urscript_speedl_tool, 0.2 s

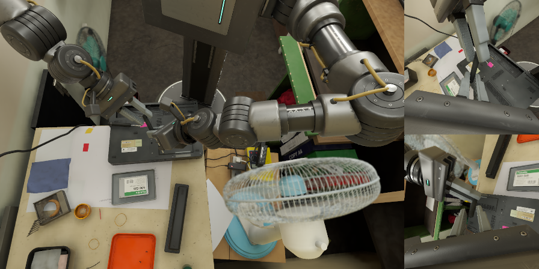R -108 555 270, 67 71 -22, -71 54 -45, 24. L -81 586 237, -67 71 22, 61 35 71, 10. Base. Camera 1529, 9 92 37, 99 -10 0

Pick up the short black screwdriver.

speedl(in_tool([0.020, 0.023, -0.018, -0.02, -0.02, -1.30]), a=5) # right
rq_move(200) # right
speedl(in_tool([-0.002, -0.001, 0.003, -0.02, 0.03, -1.21]), a=5) # left
rq_move(255) # left
set_base([0.000, 0.000, 0.00])
